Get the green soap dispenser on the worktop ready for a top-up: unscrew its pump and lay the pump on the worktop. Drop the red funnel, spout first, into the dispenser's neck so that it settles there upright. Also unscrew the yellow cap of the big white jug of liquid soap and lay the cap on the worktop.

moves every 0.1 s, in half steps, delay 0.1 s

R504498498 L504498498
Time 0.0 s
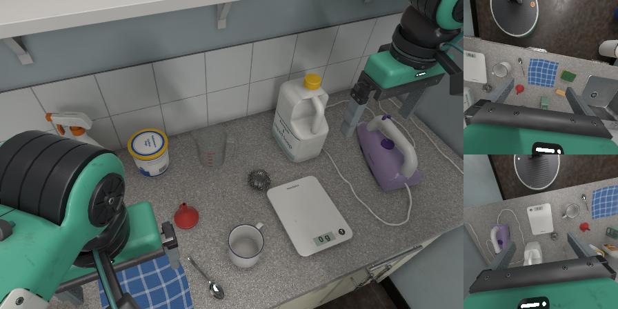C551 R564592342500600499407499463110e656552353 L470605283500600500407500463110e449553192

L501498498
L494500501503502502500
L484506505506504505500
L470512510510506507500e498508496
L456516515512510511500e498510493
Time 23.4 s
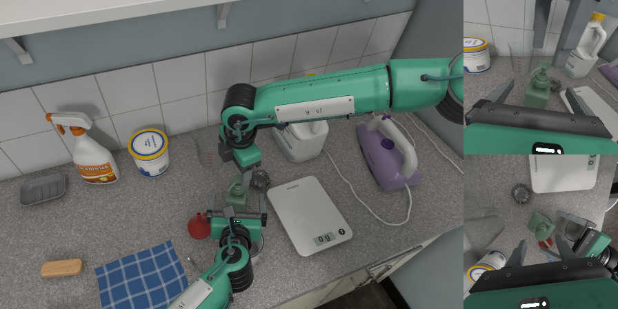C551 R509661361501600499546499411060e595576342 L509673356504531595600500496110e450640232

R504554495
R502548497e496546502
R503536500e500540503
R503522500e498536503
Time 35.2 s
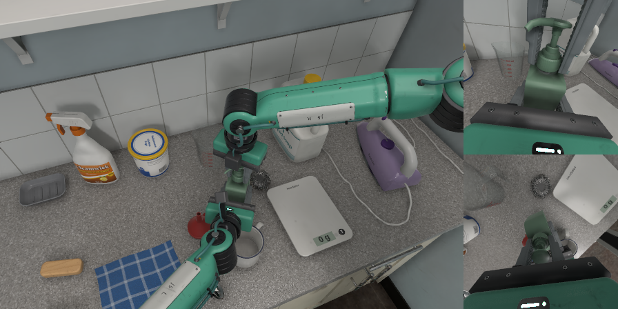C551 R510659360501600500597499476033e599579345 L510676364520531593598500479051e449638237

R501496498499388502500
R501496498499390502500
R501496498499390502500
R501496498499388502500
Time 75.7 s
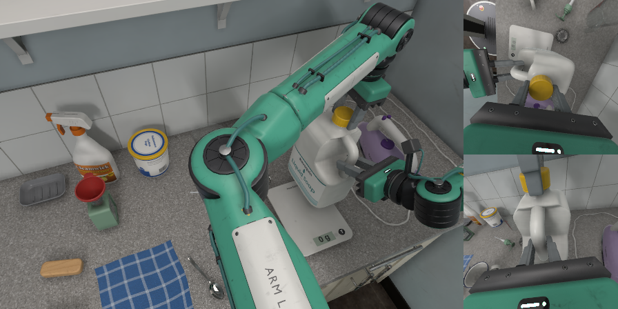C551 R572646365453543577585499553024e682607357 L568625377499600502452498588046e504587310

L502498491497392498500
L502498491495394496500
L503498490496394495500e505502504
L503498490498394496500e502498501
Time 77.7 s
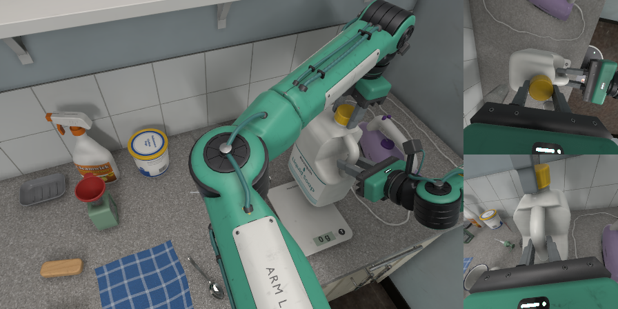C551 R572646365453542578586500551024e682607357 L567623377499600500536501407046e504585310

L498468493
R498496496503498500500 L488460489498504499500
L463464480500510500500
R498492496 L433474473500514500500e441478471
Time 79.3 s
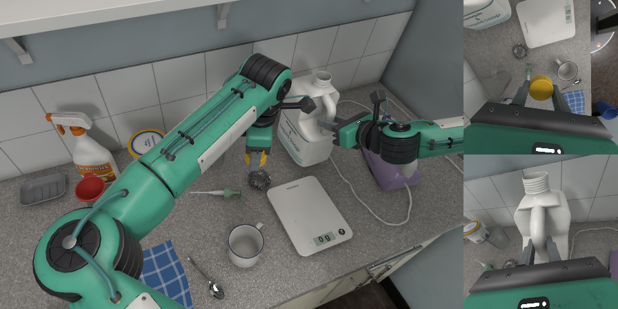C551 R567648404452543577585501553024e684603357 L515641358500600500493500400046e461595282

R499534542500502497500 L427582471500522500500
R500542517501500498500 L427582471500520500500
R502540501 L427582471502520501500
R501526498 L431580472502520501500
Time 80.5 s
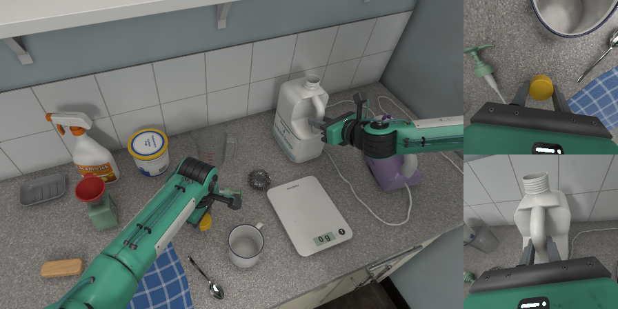C551 R566660415453544577585500553024e680609357 L486697347500600499452500413046e452620263

L501516498
R501506498492500497531 L501508498502500501525
hold
hold
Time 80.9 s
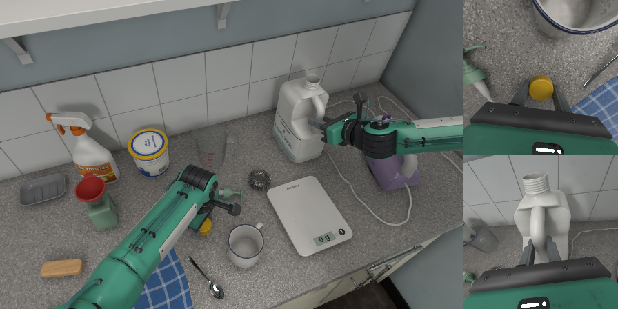C551 R566660415453545576585500553030e680609357 L486702347500600500451500413059e453622263

hold
R501494496 L500498497
R507490488 L500486497e498490503
R513484475 L500468497e494482501
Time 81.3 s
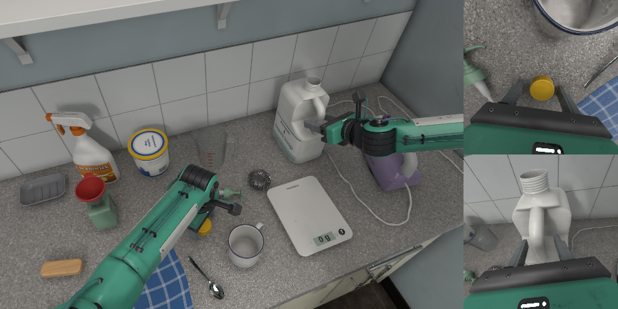C551 R567661415453547575585500553055e680608357 L486702347500600500451499413071e453621263

R527472457 L501436498e492472501
R539460441 L502414497e490464500
R542456434 L502402497e488460496
R540456435 L502406497e491464498
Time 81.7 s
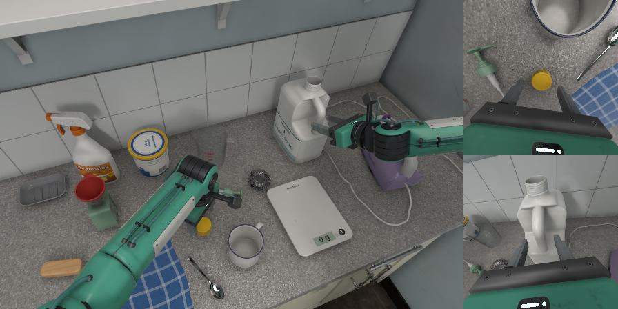C551 R571656407453547575585500553055e686606356 L486691347500600500451500413071e451616263

R530466450 L501426498e496472505
R519480467 L498454499
R508490486 L498478499
hold
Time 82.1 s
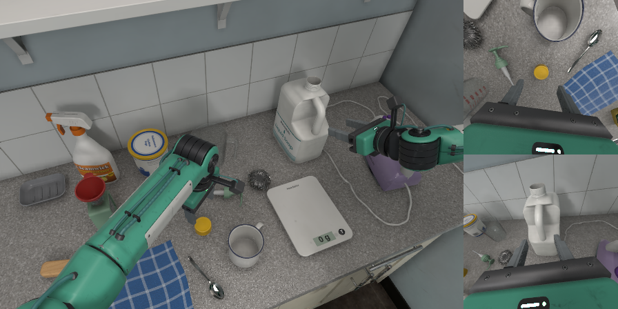C551 R578649396453547575585500553055e694602353 L486675347500600500451500413071e449610262

L501498498
hold
R502498497
hold
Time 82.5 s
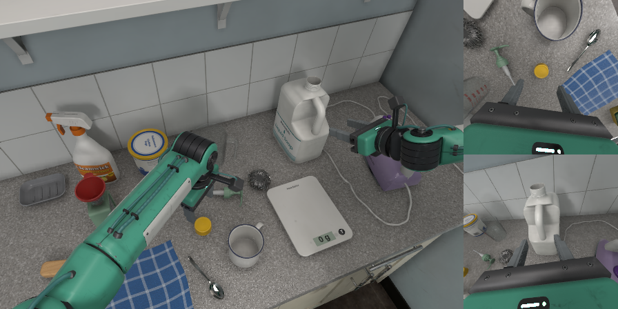C551 R578649396453547575585500553055e694602353 L486675347500600500451500413071e449610262

hold
hold
hold
hold
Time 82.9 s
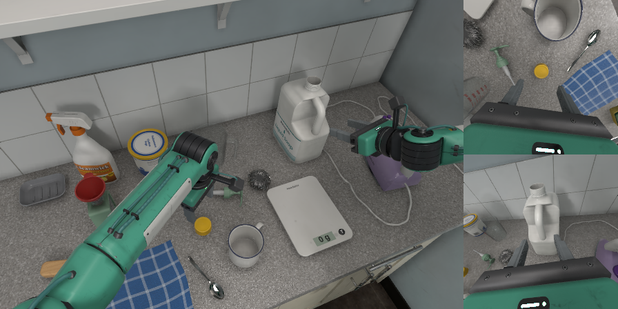C551 R578649396453547575585500553055e694602353 L486675347500600500451500413071e449610262

hold
hold
hold
hold
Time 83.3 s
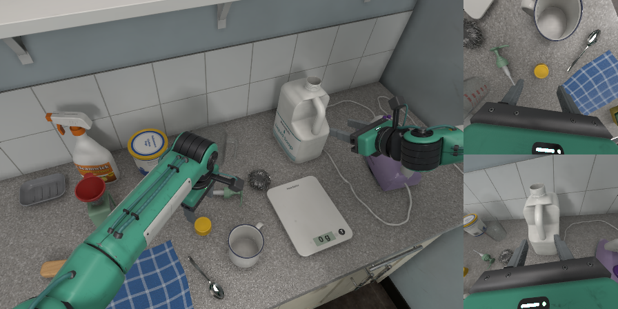C551 R578649396453547575585500553055e694602353 L486675347500600500451500413071e449610262

hold
hold
hold
hold
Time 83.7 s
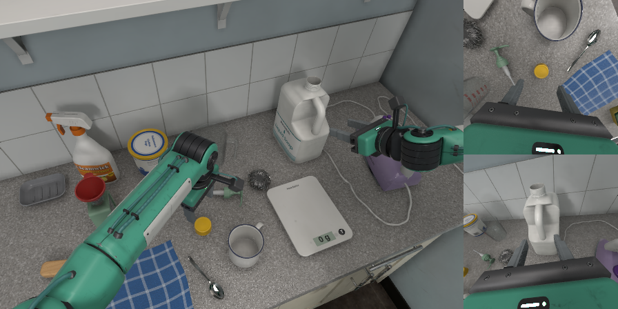C551 R578649396453547575585500553055e694602353 L486675347500600500451500413071e449610262

done
